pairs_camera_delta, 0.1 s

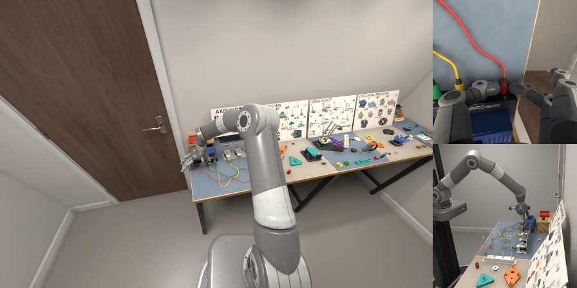R -127 143 963, -21 71 67, -95 2 -31, 14, tips 0 -21 157, 30 100 175, 0 17 160, -30 100 175. Camera 1654, 0 -71 -71

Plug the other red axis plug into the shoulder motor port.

position x=+8 y=-6 z=-13 rotation rx=+0.2 ry=+1.6 rz=+0.5 grip=+2 thumb thumb_x=+0 thumb_y=+0 thumb_z=+0 index index_x=+0 index_y=+14 index_z=-9 middle middle_x=+0 middle_y=+1 middle_z=+0 ring ring_x=+0 ring_y=+17 ring_z=-11
